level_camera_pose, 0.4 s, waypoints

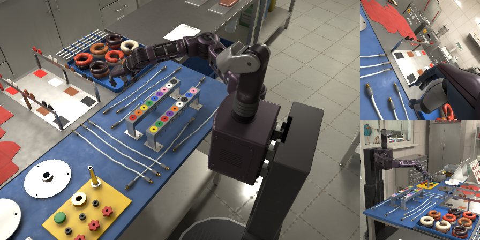R -255 874 1022, -7 99 14, -97 -10 23, 28, tips 13 19 105, 20 60 106, 5 60 105, -8 34 56, -18 33 50. Base. Camera 1077, 0 73 68, 100 0 0
R436718505493599514403490523028t500500500i500500500m500500500r500500500l500500500 B500500500

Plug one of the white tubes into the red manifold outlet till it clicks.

R431750499489598484417499556027
